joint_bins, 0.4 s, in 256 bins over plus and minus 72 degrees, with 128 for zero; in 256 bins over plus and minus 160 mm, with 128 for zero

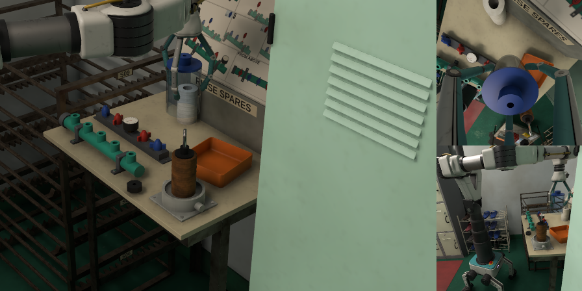R joints 92 7 -89 52 -90 91 -66, 645 55 185, -1 0 -100, 36 -93 0, 80, tips 0 -45 199, 41 24 199, -40 23 199. Torso joints 360. Base. Camera 63 -1421 951, 36 78 -50, 92 -40 5

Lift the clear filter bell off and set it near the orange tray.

118 116 125 109 124 119 116 95 128 128 128 128 128 128 128 128 128 128 128 128 128
